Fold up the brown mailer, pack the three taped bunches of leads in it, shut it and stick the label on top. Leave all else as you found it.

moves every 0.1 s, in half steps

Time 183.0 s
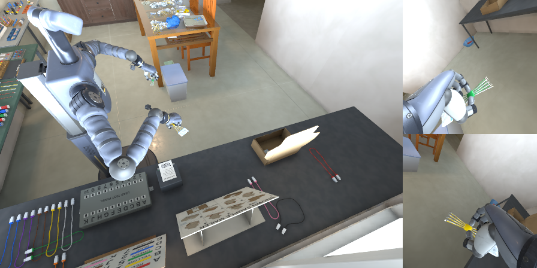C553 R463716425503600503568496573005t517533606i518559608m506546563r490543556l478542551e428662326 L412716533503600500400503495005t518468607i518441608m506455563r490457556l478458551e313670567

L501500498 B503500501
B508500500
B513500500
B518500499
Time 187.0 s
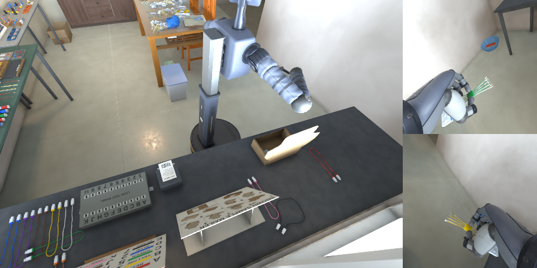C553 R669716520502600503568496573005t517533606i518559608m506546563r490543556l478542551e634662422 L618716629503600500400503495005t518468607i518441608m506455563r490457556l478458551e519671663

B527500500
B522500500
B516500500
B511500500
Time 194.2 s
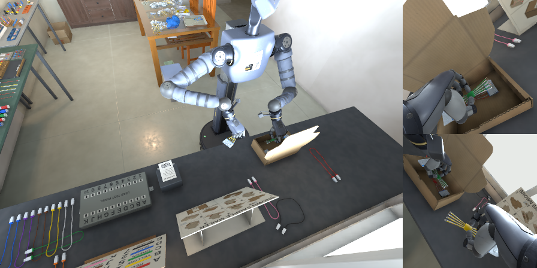C553 R556716407503600497571496429005t517533606i518559608m506546563r490543556l478542551e459662444 L619734412504600491462510592005t518468607i518442608m506455563r490457556l478458551e658709499

L502576497
L500564500
L497550501e497506510
L500538500
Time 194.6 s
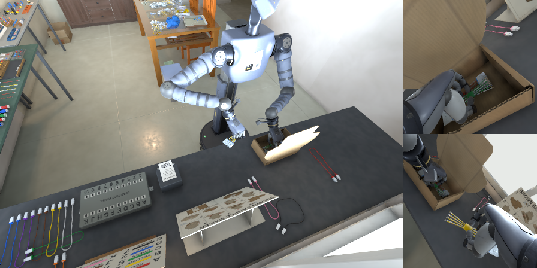C553 R556716407502600497571496429005t517533606i518559608m506546563r490543556l478542551e459662444 L619748411503600491462510592005t518468607i518442608m506455563r490457556l478458551e657711503

L500528500t500497498i501505497
L501516503t500499499i500502499
Lt500501500i500499500
Lt500503501i500498500
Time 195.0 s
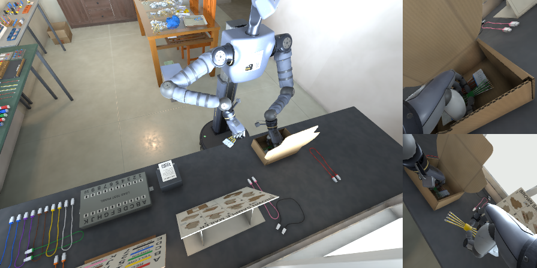C553 R556716407502600497571496429005t517533606i518559608m506546563r490543556l478542551e459662444 L619752411503599490462510592005t518468607i518441608m506455563r490457556l478458551e657712504

L500500500t500504500i500496500
Lt500505500i499495500
Lt500502499i499494500m500501505r500502504l500501501
Lm500502507r500501504l501502505
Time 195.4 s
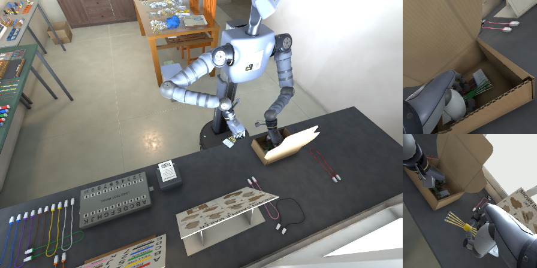C553 R556716407502600497571496429005t517533606i518559608m506546563r490543556l478542551e459662444 L619752411503599490462510592013t518473607i518436608m506455564r490458557l478458552e657712504

L500492500m500502507r500502507l500501504
L500456500m500500506l500501503
L501416503m500500505r500500503l500500502
L505398507r500500502e518480478
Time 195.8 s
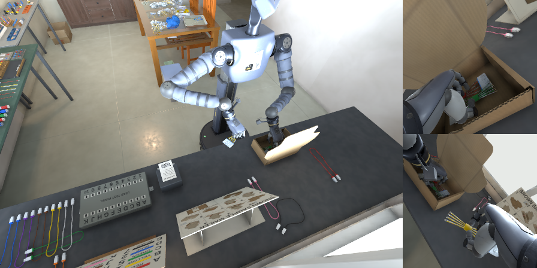C553 R556716407502600497571496429005t517533606i518559608m506546563r490543556l478542551e459662444 L619743412503599490462510592013t518473607i517434608m506457573r490460563l478460556e657711502

R506500501 L515402514501500503500r500500502l500500502e526478483
R535504504498506499500 L544428524499504506500
R567508504498510499500 L576456537498506511500r500500501l500500502
R587510507498512499500 L594476546497508512500r500500501
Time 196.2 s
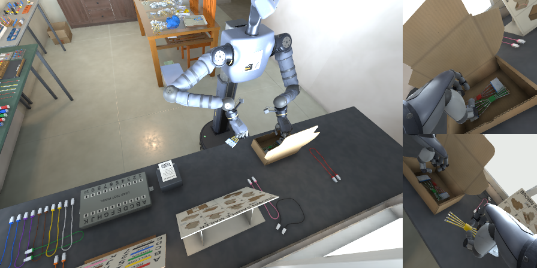C553 R563717408503600497568496427005t517533606i518559608m506546563r490543556l478542551e465670441 L627727417499599489463510593013t518473607i517433608m506457574r490460565l478460558e667707505

R588510508498514499500 L598484546496510514500l501500501
R585510508498514499500 L597488548496510514500l501501501e584464591
R581510508497512498500 L594488548496508514500
R582510506496512500500 L595488547498508515500
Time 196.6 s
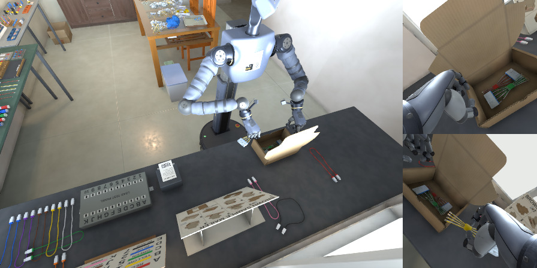C553 R581719409504600495561494421005t517533606i518559608m506546563r490543556l478542551e484686434 L647724427488598487469509595013t518473607i517433608m506457574r490460566l479461560e684700524

R584512507497514501500 L597488541497510517500t499504500i499496500
R585510508498514499500e600538484 L596486522496510523500t498512501i499488500
R584510507498512499500e595530488 L591486500494508529500t497515507i498484507
R582510506497512498500e595526496 L574484472494506534500
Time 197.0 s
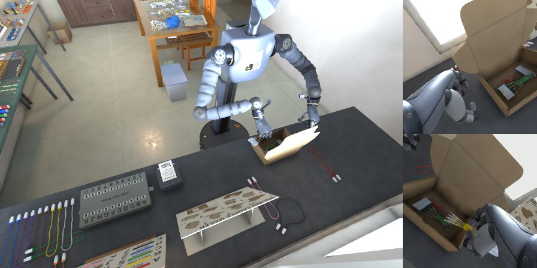C553 R599721410504600494553493415005t517533606i518559608m506546563r490543556l478542551e505695431 L667721431472595485474507596028t516483609i516422610m506457574r490460566l479461560e695688539

R584512507497512498500e594522502 L559484451495504536500i499494506
R584512507497512498500e595518505 L547486439497504537500t500503502
R584510507498514499500e593512508 L540488435497504537500
R584512507499514497500e591508511 L537488433497502537500
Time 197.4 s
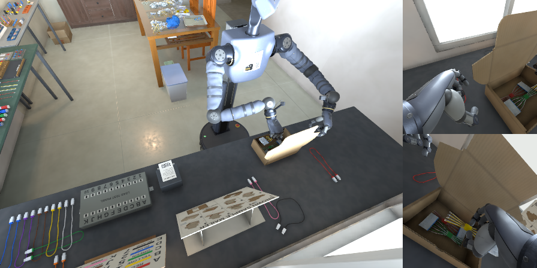C553 R617724412504600492544491411005t517533606i518559608m506546563r490543556l478542551e526699432 L677718419447583484476503597038t515490614i515416616m506457574r490460566l479461560e696687531

R578508506498512496500 L538488434496502535500
R548506505498506499500 L538488434496502535500
L534488439495504532500
L519492460497502521500
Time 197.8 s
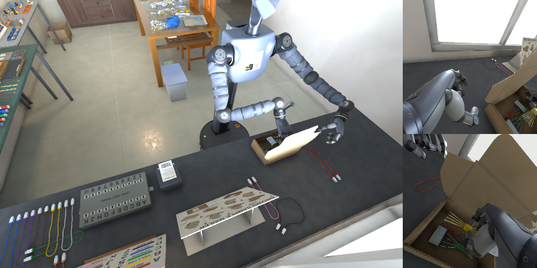C553 R628725413504599491539490409005t517533606i518559608m506546563r490543556l478542551e537699433 L685714406427566483478500597038t515490615i515416616m506457574r490460566l479461560e691689513

hold
hold
hold
hold
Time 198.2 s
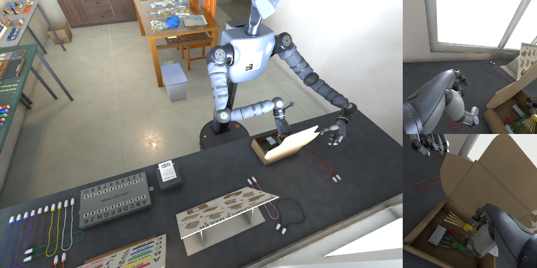C553 R628725413504599491540490409005t517533606i518559608m506546563r490543556l478542551e537699433 L685714404425564483478500598038t515490615i515416616m506457574r490460566l479461560e690689510

hold
L498502499
R498500499
hold
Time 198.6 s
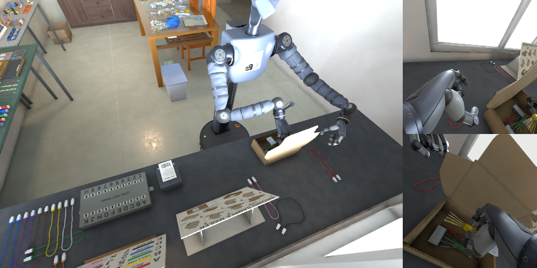C553 R628725413504599491540490409005t517533606i518559608m506546563r490543556l478542551e537699433 L685714404425564483478500597038t515490615i515416616m506457574r490460566l479461560e690689510

L500500500
hold
hold
R502536492
R505572487500502500500
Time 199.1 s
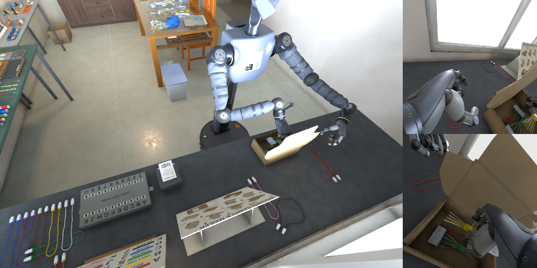C553 R628728412504599491540490409005t517533606i518559608m506546563r490543556l478542551e537700434 L685714404425564483478500597038t515490615i515416616m506457574r490460566l479461560e690689510

R503586490
R502576497
R500562500e493512512
R500548500
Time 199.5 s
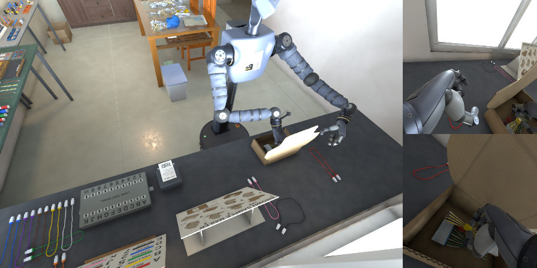C553 R629744411504600491539490408005t517533606i518559608m506546563r490543556l478542551e536704438 L685714404425564483478500597038t515490615i515416616m506457574r490460566l479461560e690689510

R498536499
R500526500t500502499i501495498
R500514500t500501499i500498499
Rt500499500i500501500
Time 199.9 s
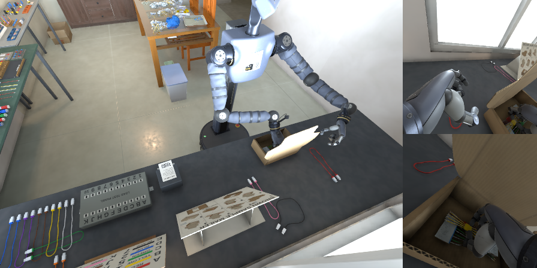C553 R629750410504599491539490408005t517533606i518559608m506546563r490543556l478542551e535705440 L685714404425564483478500597038t515490615i515416616m506457574r490460566l479461560e690689510

Rt500497501i500502500
Rt500496500i500504500
Rt500495501i500505500
Rt500497500i499505500m500499505r500498503l501498503
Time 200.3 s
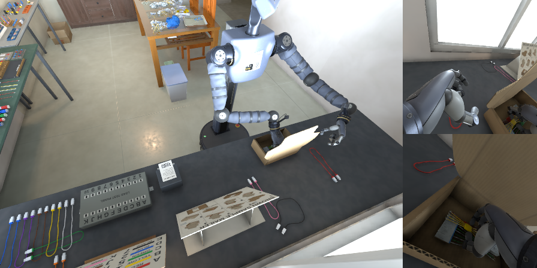C553 R629750410504599491539490408011t517528607i518563608m506546563r490543556l478542551e535705440 L685714404425564483478500597038t515490615i515416616m506457574r490460566l479461560e690689510

Rt500499500m500498507r500497504l500499503
R500494500m500498507r500499505l500499504
R499462502m500500506r500499503
R498428503i500500499m500500505r500500502l501498504
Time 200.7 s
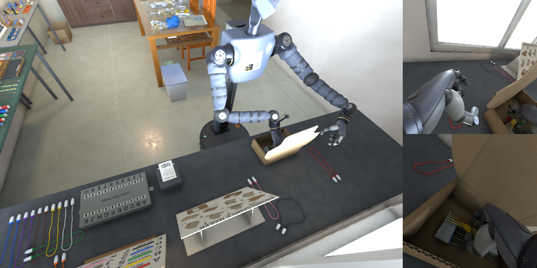C553 R629747411504599491539490408012t517527607i517567608m506543571r490541561l478541555e535705439 L685714404425564483478500597038t515490615i515416616m506457574r490460566l479461560e690689510

R495412504r500500502e501478475
R491414504r500500502l501499503e500476472
R470422503r500500502
R448434502r500500502
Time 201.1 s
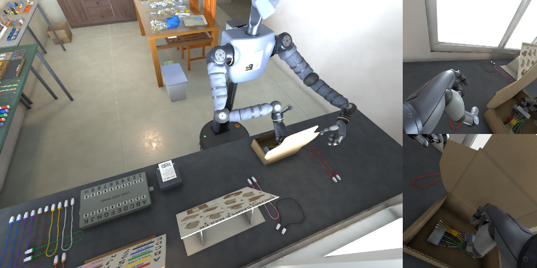C553 R626729411505599490539489408012t517527607i517567607m506543574r490540564l479539559e534701434 L685714404425564483478500597038t515490615i515416616m506457574r490460566l479461560e690689510

R431448503r500500502
R426462503r500500502
R451480504
R483494502
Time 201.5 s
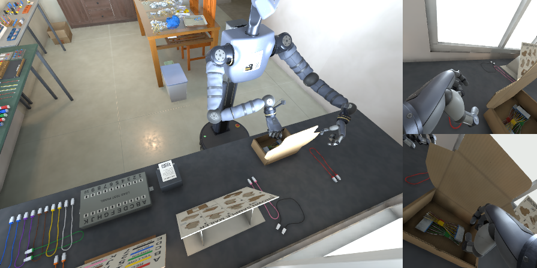C553 R612721412505599490539489408012t517527607i517567607m506543574r490540566l479539559e523700432 L685714404425564483478500597038t515490615i515416616m506457574r490460566l479461560e690689510

R500500500
hold
hold
hold
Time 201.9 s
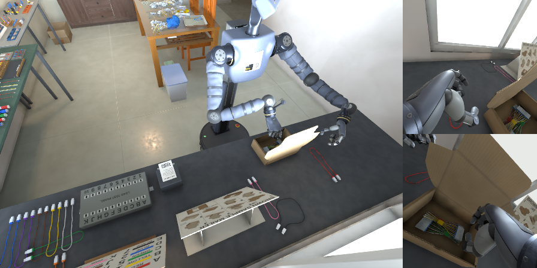C553 R612721412504599491539490408012t517527607i517567607m506543574r490540566l479539559e523699432 L685714404425564483478500597038t515490615i515416616m506457574r490460566l479461560e690689510

R499498502
hold
hold
hold
